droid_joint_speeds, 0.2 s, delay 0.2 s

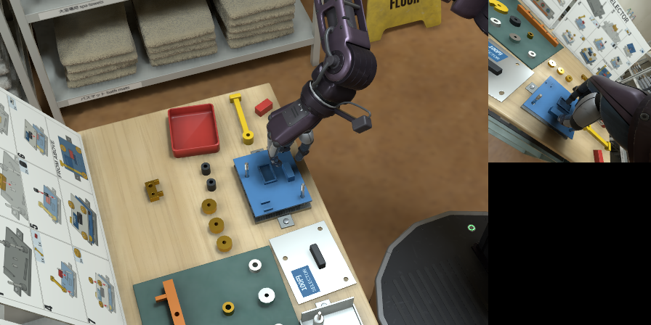R joints 116 44 -118 127 60 -69 92, 475 -114 922, 1 0 -100, 100 -4 1, 12, tips 13 21 104, 13 57 105, 6 36 62, -8 34 56, -18 32 50. Torso joints 568. Base. Camera 766 552 1923, -18 -56 -81, -94 34 -3

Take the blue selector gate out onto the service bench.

[-0.05, -0.01, -0.02, -0.01, -0.06, 0.01, 0.02, 0.85, 0.000, 0.000, 0.000, 0.000, 0.000, 0.000, 0.000, 0.000, 0.000, 0.000, 0.000, 0.000, 0.000, 0.000, 0.000, 0.000, 0.000, 0.000, 0.00]
